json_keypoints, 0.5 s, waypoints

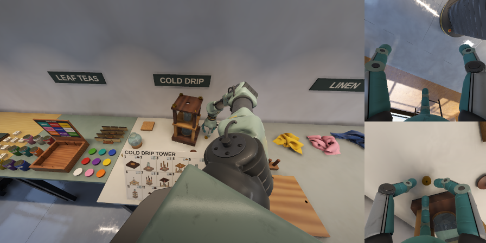R 242 -705 66, 0 1 -100, 55 83 0, 42, tips 0 -29 147, 25 15 146, -25 15 146. L 96 538 451, 0 0 -100, 0 -100 0, 142, tips 0 82 147, 71 -41 147, -71 -41 147. Base. Head -57 43. Camera 70 -71 776, 40 -61 -69, -84 -55 0
{"right": {"points": [242.1, -705.8, 185.9, 224.3, -730.7, 65.8, 258.8, -678.9, 66.1], "thumb": [0.0, -29.4, 147.1], "index": [24.8, 14.8, 146.3], "middle": [-25.0, 14.9, 146.3]}, "left": {"points": [96.2, 537.8, 570.8, 95.7, 456.9, 450.7, 95.8, 619.0, 450.9], "thumb": [0.0, 82.0, 146.6], "index": [71.1, -41.1, 146.5], "middle": [-71.1, -41.0, 146.5]}, "base": [0.0, 0.0, 0.000], "head": [-0.991, 0.755]}

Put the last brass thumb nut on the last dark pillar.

{"right": {"points": [249.5, -701.0, 136.0, 232.6, -727.4, 16.0, 266.3, -675.0, 15.9], "thumb": [0.0, -29.2, 147.1], "index": [25.0, 15.1, 146.0], "middle": [-25.6, 15.1, 146.7]}, "left": {"points": [95.9, 538.1, 570.7, 95.4, 457.1, 450.7, 95.5, 619.2, 450.8]}, "base": [0.1, 0.0, 0.000]}
